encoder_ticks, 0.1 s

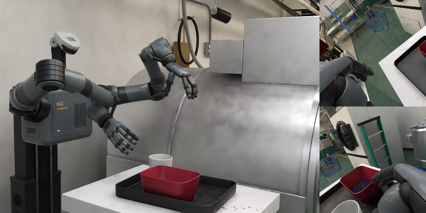R joints 108 46 -89 131 -131 102 7, 470 -8 161, 72 40 -57, 49 -87 0, 96, tips 17 -13 122, 29 106 123, 6 107 125, -18 107 121. L joints 69 73 -27 120 78 -101 57, 537 203 332, 0 0 -100, -100 0 0, 96, tips 17 13 122, 29 -106 123, 6 -107 125, -18 -107 121. Torso joints 772. Camera 1327 -1130 470, -55 83 -12, 83 55 2
3278,2566,1036,3533,562,3209,2127,96,17,-13,122,29,106,123,6,107,125,-18,107,121,2833,2873,1740,3417,2932,893,2693,96,17,13,122,29,-106,123,6,-107,125,-18,-107,121,772

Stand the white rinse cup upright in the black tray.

3319,2577,1026,3545,603,3200,2141,96,17,-13,122,29,106,123,6,108,125,-18,107,121,2832,2874,1740,3416,2932,894,2692,96,17,13,122,29,-106,123,6,-107,125,-18,-107,121,772
